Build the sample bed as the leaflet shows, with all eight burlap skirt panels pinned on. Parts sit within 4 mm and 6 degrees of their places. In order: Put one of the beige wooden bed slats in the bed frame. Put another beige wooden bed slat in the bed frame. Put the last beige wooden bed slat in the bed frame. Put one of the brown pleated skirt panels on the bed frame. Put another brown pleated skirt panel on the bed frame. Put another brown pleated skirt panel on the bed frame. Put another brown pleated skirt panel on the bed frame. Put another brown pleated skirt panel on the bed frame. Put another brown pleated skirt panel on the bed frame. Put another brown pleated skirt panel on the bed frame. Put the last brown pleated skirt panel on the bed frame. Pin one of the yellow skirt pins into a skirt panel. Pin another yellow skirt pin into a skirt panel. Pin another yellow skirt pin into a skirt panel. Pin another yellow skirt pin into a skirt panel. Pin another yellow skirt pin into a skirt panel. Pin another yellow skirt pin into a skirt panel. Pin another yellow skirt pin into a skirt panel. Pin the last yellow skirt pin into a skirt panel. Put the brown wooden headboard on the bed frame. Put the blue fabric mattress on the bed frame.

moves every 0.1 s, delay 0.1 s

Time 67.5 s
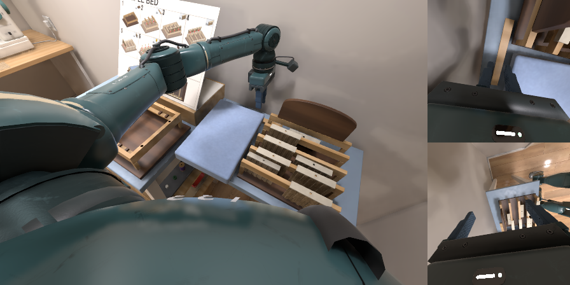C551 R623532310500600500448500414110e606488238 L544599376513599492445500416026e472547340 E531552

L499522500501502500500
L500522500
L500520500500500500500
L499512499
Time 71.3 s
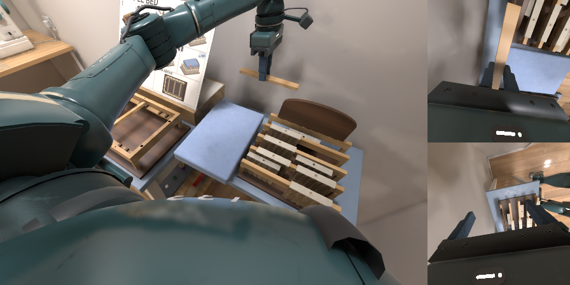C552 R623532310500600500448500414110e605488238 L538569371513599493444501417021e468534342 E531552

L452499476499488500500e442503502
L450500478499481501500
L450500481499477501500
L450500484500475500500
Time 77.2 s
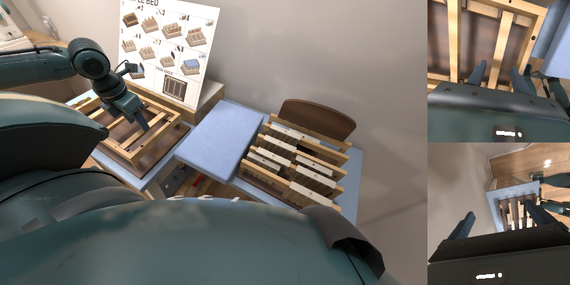C551 R623532310500600500448500414110e606488238 L444591343509599513583500444057e380530289 E531552

L535478490496500502540
L544487487494500503536
L550494485494500503500
L552499484494500504500
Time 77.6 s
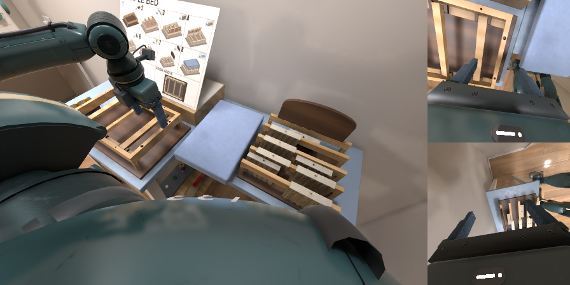C551 R623532310500600500448500414110e606488237 L459582338505600507583500444093e385532302 E531552

L552500483494500504500
L552500484494500503500e551510550
L552501484494500503500e554506544
L552500484493500503500e557505538
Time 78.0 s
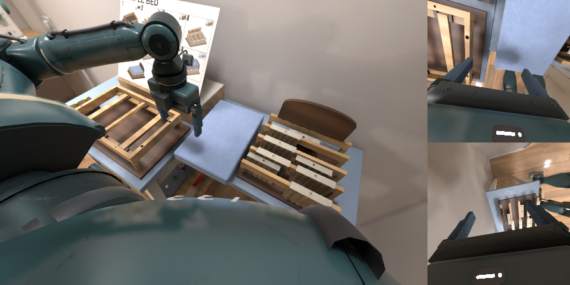C552 R623532310500600500448500414110e606488237 L480582331499600498583500444106e403538325 E531552

L552500483493500503500e560505532
L552500483494501504500
L552501483494501504500
L552500483494500503500
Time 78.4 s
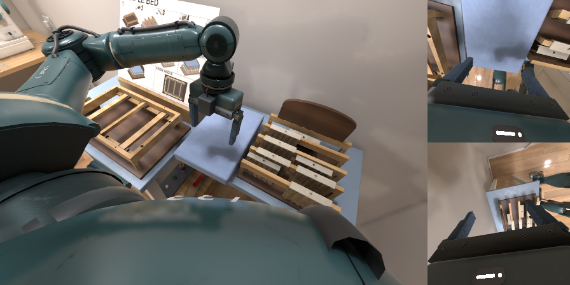C552 R623532310500600500448500414110e606488237 L502582324492599490583500444106e429540339 E531552

L552500483494500503500e560500508
L552500484494500502500e556489504
L550502485495500502500e552489500
L542507487e545500496
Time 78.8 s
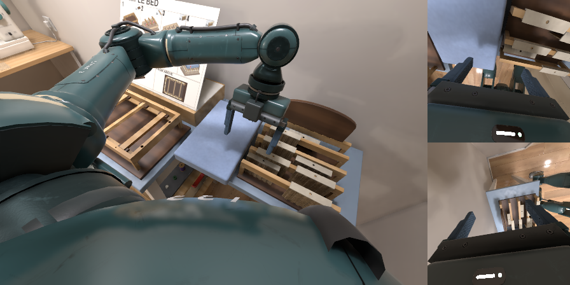C551 R623532310500600500448500414110e606488237 L524582317488597481583500444106e454539344 E531552

L532513490e533507495
L516520493e514509497
L504523496
L499515498
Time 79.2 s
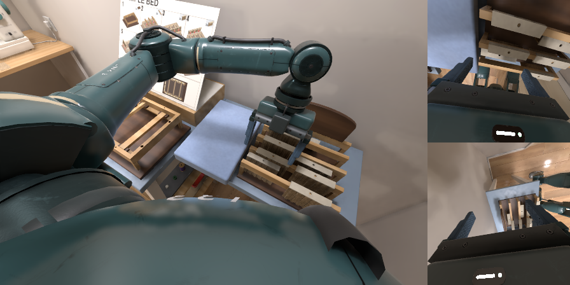C551 R623532310500600500448500414110e606488237 L535589314487597480583500444106e468540342 E531552

hold
hold
hold
L499507500
L497515499
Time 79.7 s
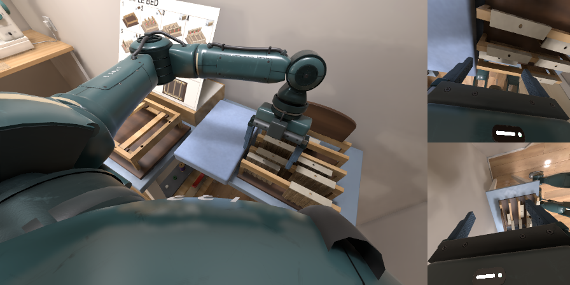C551 R623532310500600500448500414110e606488237 L534591313487597480583499444106e468542342 E531552

L497519498
L498516497
L499510498
hold
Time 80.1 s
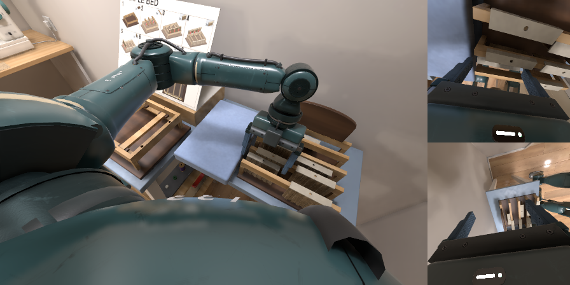C552 R623532310500600500448500414110e606488237 L534598312487597480583499444106e467546342 E531552

hold
hold
L500500500500500500460
L500500500500500500460
L500500500500500500460
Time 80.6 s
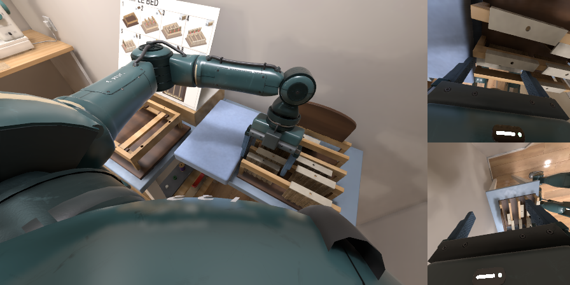C551 R623532310500600500448500414110e606488237 L533599312487597480583499444100e467546342 E531552

L500500500500500500460
L500500500500500500490
L500500500500500500490
L500500500500500500490
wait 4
L499496498504500497500
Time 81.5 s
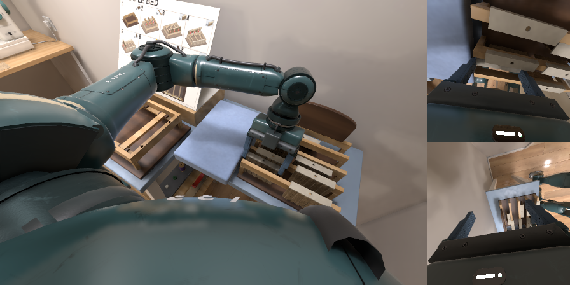C551 R623532310500600500448500414110e606488237 L533599312487597480583499444093e467546342 E531552

L497492496508500495500
L498492497508500495500
L499493498505500497500
L500485500
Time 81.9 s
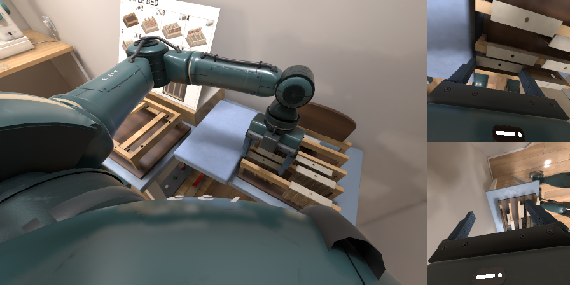C551 R623532310500600500448500414110e606488238 L533596311493599489583500444093e465544342 E531552

L500474501
L500462500500500500500
L499456500
L494461502
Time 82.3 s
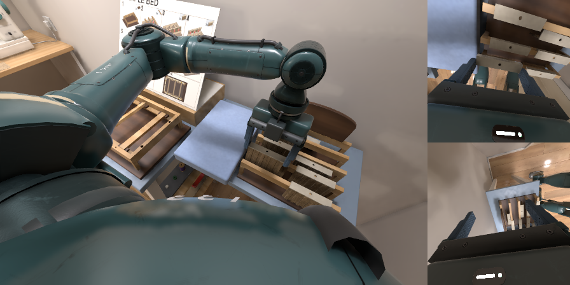C552 R623532310500600500448500414110e606488237 L533584311494599490583500444093e465539343 E531552

L486472506500500500500e485483502
L471484511
L458493515501500500500
L451498518501500499500
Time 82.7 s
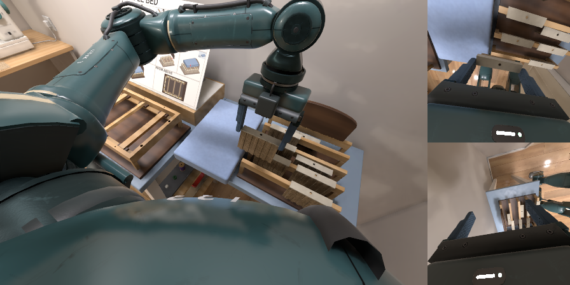C551 R623532310500600500448500414110e605488238 L524573314494599491583499444093e459532343 E531552

L449500518501500499500
L449500518502500500500
L450500518502500500500
L450500518
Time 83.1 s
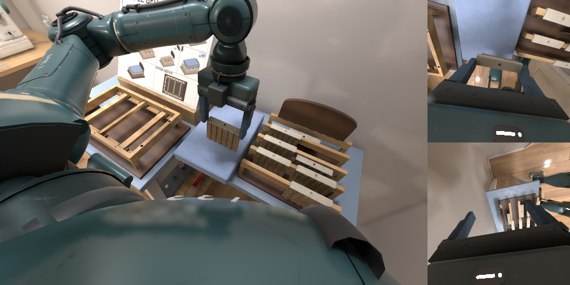C552 R623531310500600500448500414110e605488238 L503573322496600493583499444093e435533341 E531552

L449500517501500500500e444500476
L449500516502500500500e445498471
L449500514502499500500e447498466
L448500510502499500500
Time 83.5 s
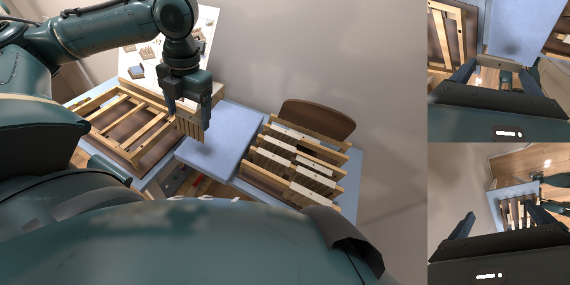C551 R623532310500600500448500414110e606488237 L481573329497600494583499444093e412534331 E531552

L447500507502500500500
L446500503502500500500
L447500499
L448499494501500499500
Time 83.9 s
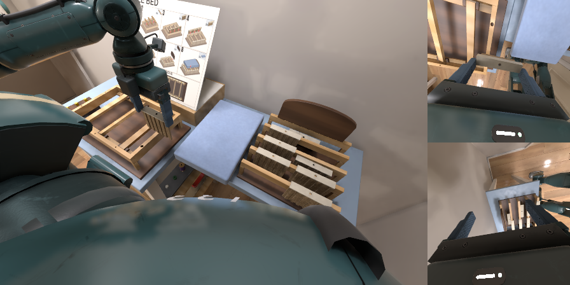C552 R623532310500600500448500414110e606488237 L459573331499600497583499445093e392534313 E531552

L448499489502500499500
L449499483e476502435
L452501479e482505435
L459508479e489505440
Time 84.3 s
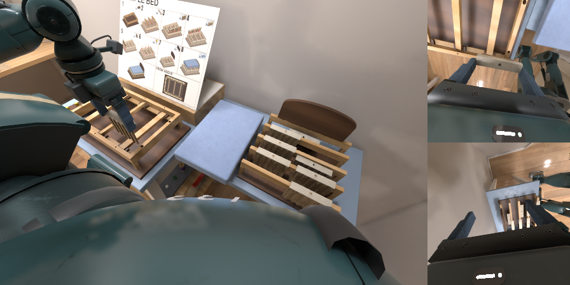C551 R623532310500600500448500414110e606488238 L438573326501600499583499444093e379533286 E531552

Re500500500 L468516482e495503448
Re500500501 L482528491e499501468
Re500499501 L494537499e500499486
L500537503
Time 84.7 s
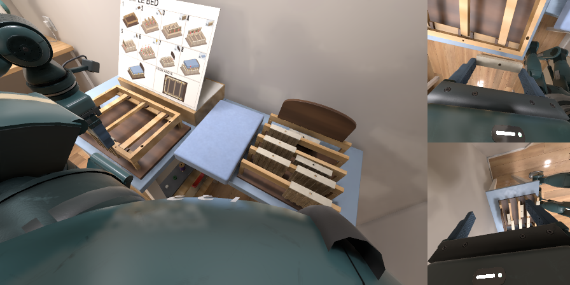C551 R623532310500600500448500414110e606488238 L427582320501600499583499444093e376535266 E531552

L502529503501500500500
L502516502
L501506501
hold
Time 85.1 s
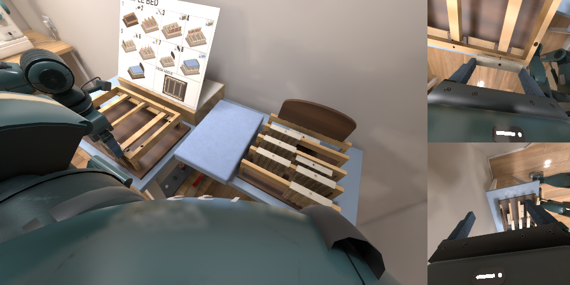C551 R623532310500600500448500414110e606488237 L427593321500600499583499444093e376534266 E531552

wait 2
L501501501
L502502503501500499500
L502503503
L502503503501499499500
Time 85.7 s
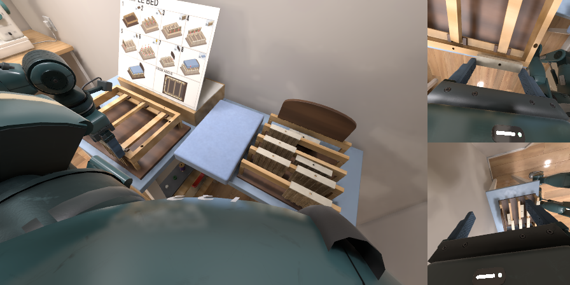C552 R623532310500600500448500414110e606488237 L428593321501600500583499444093e376534266 E531552

L502504502
L501505501
L500505500
L500505500
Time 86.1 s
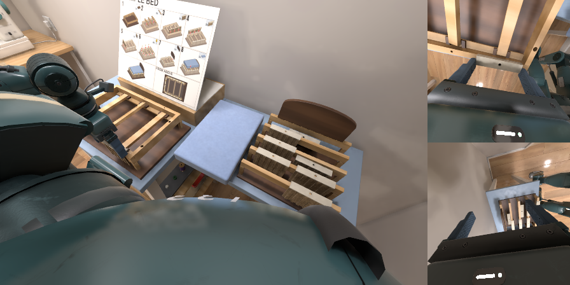C551 R623532310500600500448500414110e606488237 L429595322502600501584499445093e376533267 E531552

L500504500
hold
hold
L500500500500500500514
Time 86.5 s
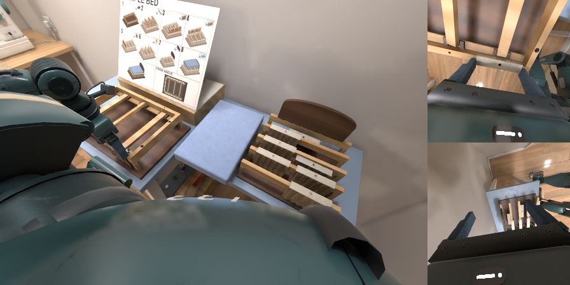C551 R623532310500600500448500414110e606488237 L429596322502600501584499445093e376533267 E531552

hold
hold
hold
hold
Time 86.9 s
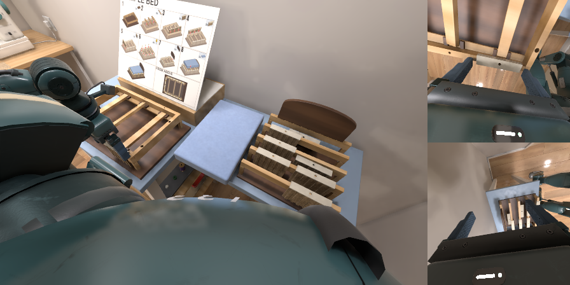C551 R623532310500600500448500414110e606488237 L429596322502600501584499445107e376533267 E531552

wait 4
L500494500
L500487500e501504500
L500484500
L500485500
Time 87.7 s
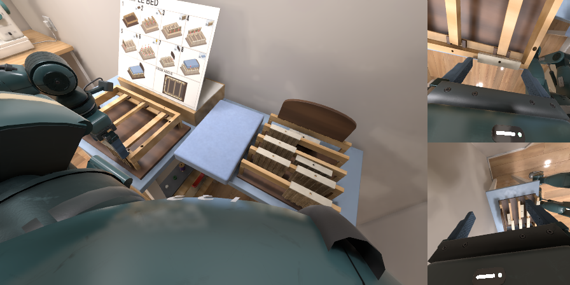C551 R623532310500600500448500414110e606488237 L428593322502600501584499445107e376534267 E531552

L500490500
hold
L500499500
hold
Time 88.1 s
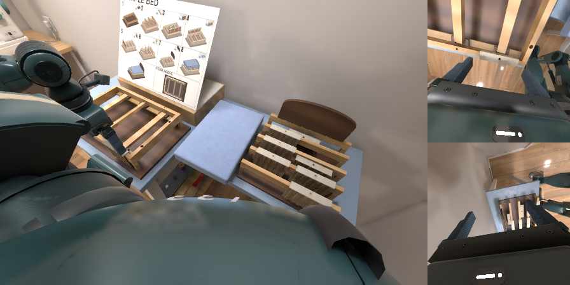C552 R623532310500600500448500414110e606488237 L428589322502600501584499445107e376534266 E531552

L501499500
L503492503
L507482507500501500500
L518481517500503500500
L530487527500507500500
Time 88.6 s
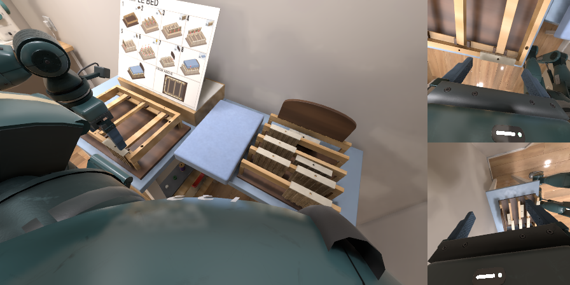C551 R623532310500600500448500414110e606488237 L430584324502600501583499444107e376534269 E531552

L538494532499516501500
L543498531498524501500
L543500525498530501500
L543501520498533502500
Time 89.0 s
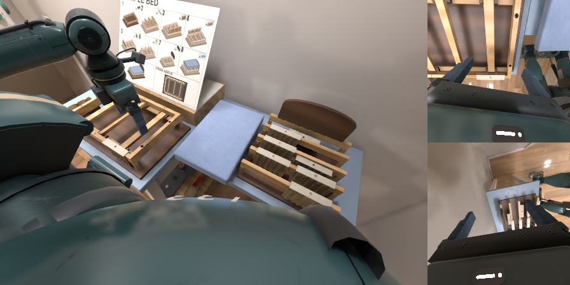C552 R623532310500600500448500414110e606488237 L447582337500600499566499425107e381533294 E531552

L542501515499534502500
L542501512499534502500
L543500508500534502500e534501541
L544500505500534502500e537499538
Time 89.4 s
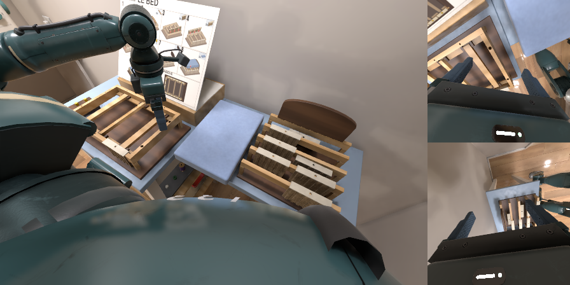C552 R623532310500600500448500414110e606488237 L464582343495600498522499402107e394535316 E531552

L544500503500534502500e538499534
L543501501500533502500e540501531
L543500499501533502500e541500527
L544500497501534502500e542499523
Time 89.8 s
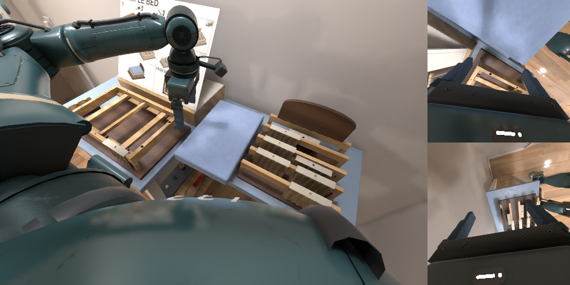C552 R623532310500600500448500414110e606488237 L483582344491600501473499404107e411535331 E531552

L544500497502534502500e544499520
L545500496502534502500e543498517
L545500496502534501500
L545500495502534501500
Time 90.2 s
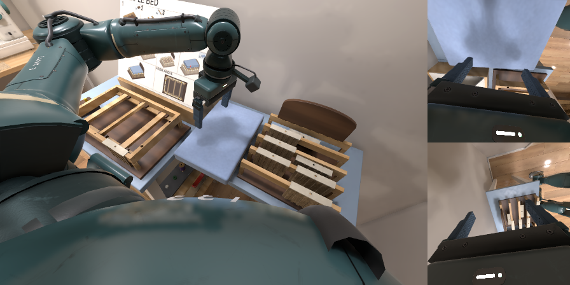C552 R623532310500600500448500414110e606488237 L501582342490599509430499429107e429534340 E531552

L544500495502534501500
L544500495502534500500
L545500496503534500500
L546500495503534499500
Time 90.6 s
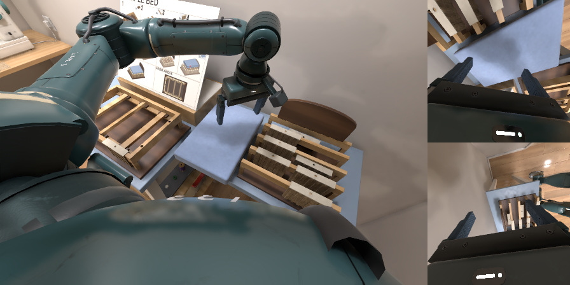C552 R623532310500600500448500414110e605488237 L520582341494599516404499471107e447534343 E531552

L546500495503534499500
L546500495503534499500e532497498
L547500495503534499500e533496496
L549500494503533498500e534496494
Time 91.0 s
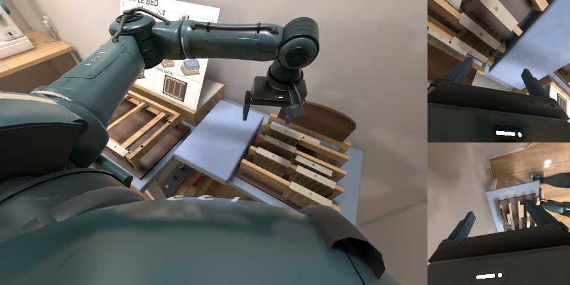C552 R623532310500600500448500414110e606488237 L540582338504598521402499520107e462534343 E531552

L551501493502529498500
L554500493501524498500
L548505493501516499500
L538513494501508499500
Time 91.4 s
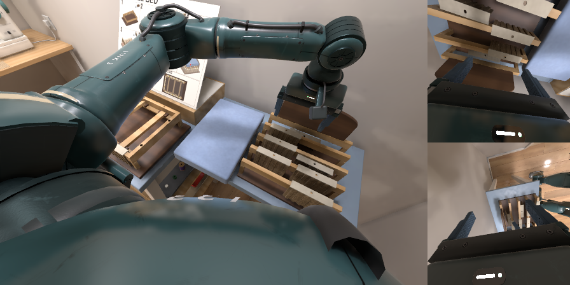C552 R623531310500600500448500414110e605488238 L561581336513597520417499556107e478532340 E531552

L523520498
L510523502
L502518503
hold
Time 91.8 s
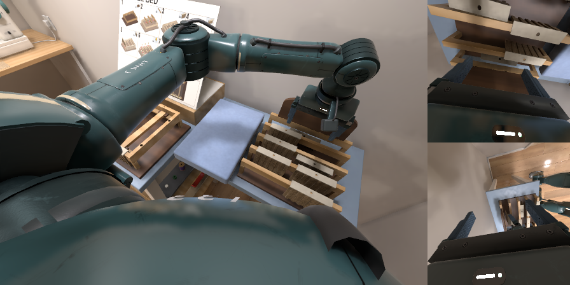C552 R623531310500600500448500414110e605488238 L570589335514597520420499560107e487536336 E531552

hold
hold
L500505502
L501509503501499501500
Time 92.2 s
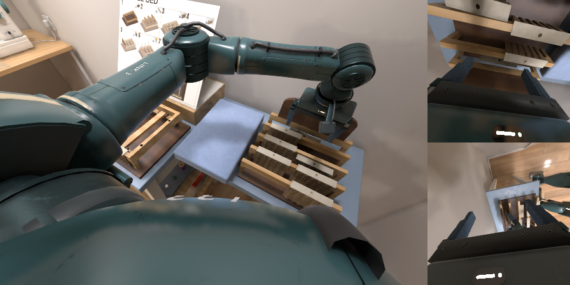C551 R623531310500600500448500414110e605488238 L570590336515597520420500559107e487537336 E531552

L502512504501498501500
L502512503
L501512503
L501511502
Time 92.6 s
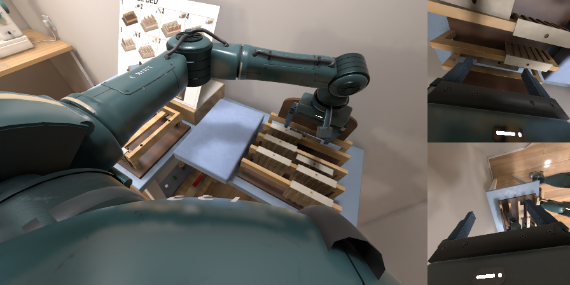C551 R623531310500600500448500414110e605488238 L570595337513597521419498558107e488539336 E531552

L501507501
hold
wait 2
L500500500500500500460
L500500500500500500460
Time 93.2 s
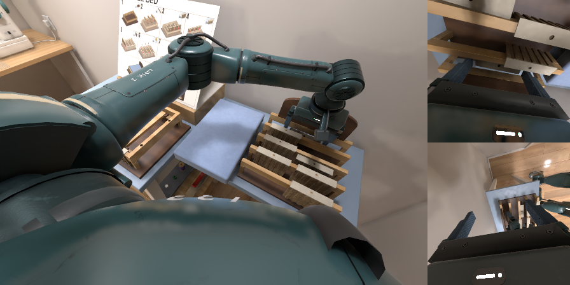C551 R623531310500600500448500414110e605488238 L571597337513597521419498558107e488541335 E531552

L500500500500500500460
L500500500500500500460
L500500500500500500490
L500500500500500500490
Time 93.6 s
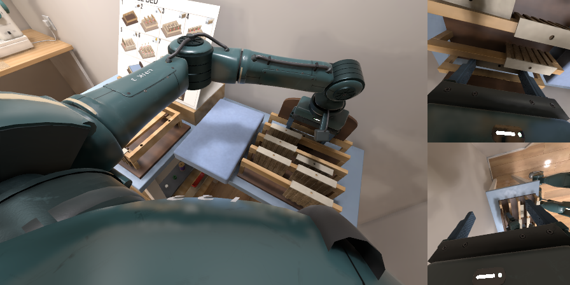C551 R623531310500600500448500414110e605488238 L571597337513597521419498558093e488541335 E531552

L500500500500500500490
hold
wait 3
L502496502496500503500
L504491505493500505500
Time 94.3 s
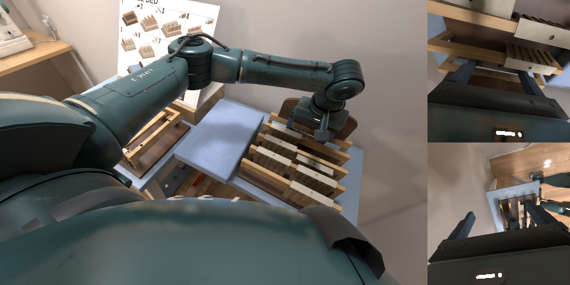C551 R623531310500600500448500414110e605488238 L571597338513597521419498558093e488541335 E531552

L504482504
L501473501
L500460500500500500500
L499454500
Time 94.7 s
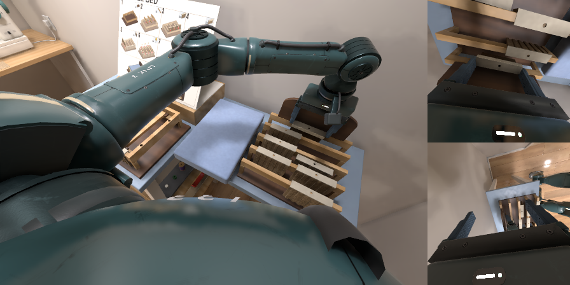C552 R623531310500600500448500414110e605488238 L572588339509598516419498558093e491537334 E531552

L493460500
L483472501500499500500e485483507
L466485503500495500500
L453493503499490500500
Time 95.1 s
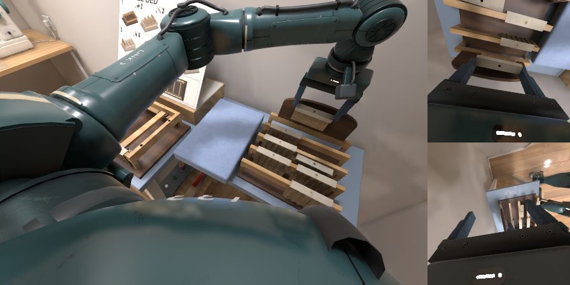C551 R623531310500600500448500414110e605488238 L567573339509598516418499557093e488529335 E531552

L446498504499485501500
L444500504499480501500
L443501503499474501500e455498509
L444501502499470501500
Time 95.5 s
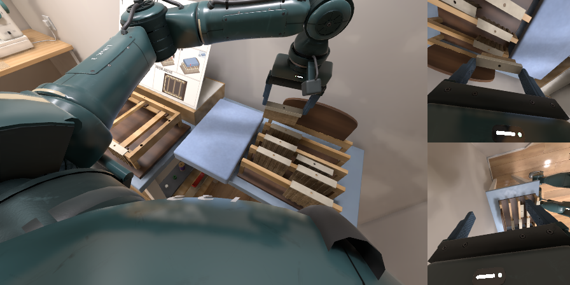C551 R623531310500600500448500414110e605488238 L544572340506598516407499536093e470529342 E531552

L443500503499468502500
L444500503499467501500
L443500503499467501500
L443500502499467501500
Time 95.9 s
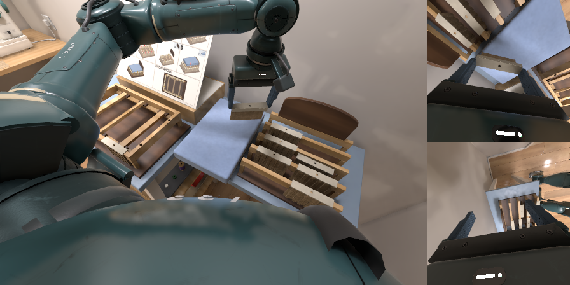C552 R623530310500600500448500414110e605488238 L521572341498599516400499490093e450528343 E531552

L444500502499467501500
L444501502499467500500
L444501502499468500500e451501484
L444500502499468500500e449499479
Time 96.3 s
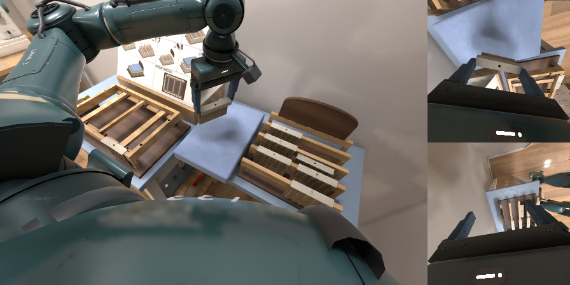C552 R623530310500600500448500414110e605488238 L497572342492599512416499446093e430530340 E531552

L444500502499468500500
L445500502499468500500
L445498502499468500500
L445500501500468501500
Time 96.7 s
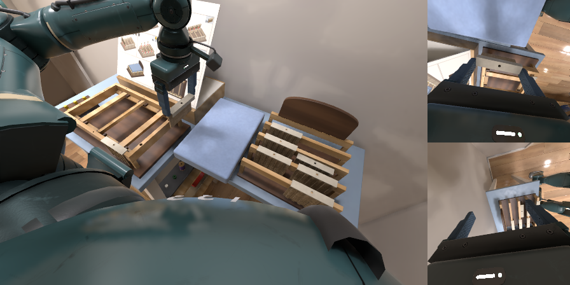C552 R623530310500600500448500414110e605488238 L474571343489599506449499414093e409531329 E531552

L445500502500468501500
L445500502500468500500
L446499502500468500500
L446499501500469500500
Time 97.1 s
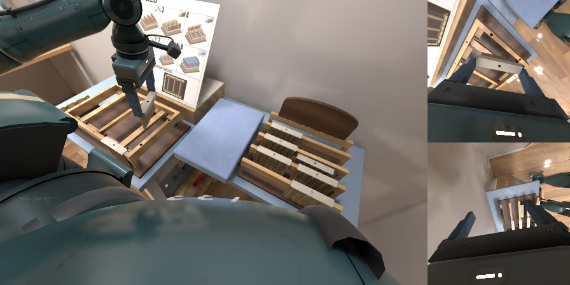C552 R623530310500600500448500414110e605488238 L451572343488599499494499400093e393533314 E531552

L446500502500469500500
L446500502500468500500
L446499502501468500500
L446499502501469500500e487497466
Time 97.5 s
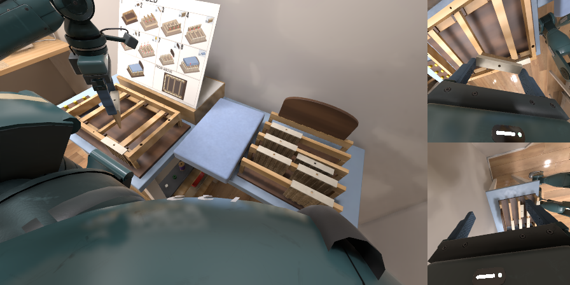C551 R623530310500600500448500414110e605488238 L428572344491599494540498408093e383535297 E531552

Re501497500 L446500502501470500500e490488467
L446500502501472500500e493479470
L446500502501477500500e495478473
L448500503501483500500e498478480
